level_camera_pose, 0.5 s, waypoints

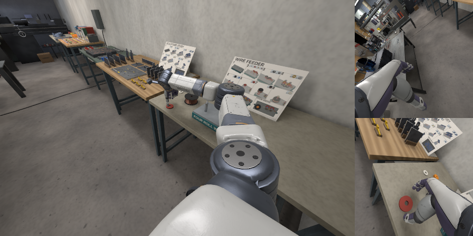R -52 458 733, 0 100 0, 18 0 98, 77, tips 15 2 124, 23 94 126, 6 96 125, -10 40 66, -21 39 59. L -591 -69 -114, 0 100 0, 81 0 -58, 96, tips 15 12 123, 21 -106 124, 4 -106 125, -13 -107 122, -28 -104 102. Base. Head -55 40. Camera 505, 0 64 77, 100 0 0
R487614433500600500518500598077t500500500i500500500m500500500r500500500l500500500 L352483222500600500581500442096t500500500i500500500m500500500r500500500l500500500 B500500500 E500500

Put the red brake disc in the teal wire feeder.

R487620433500600500519500598062t500508500i500493500m500491500r500500499
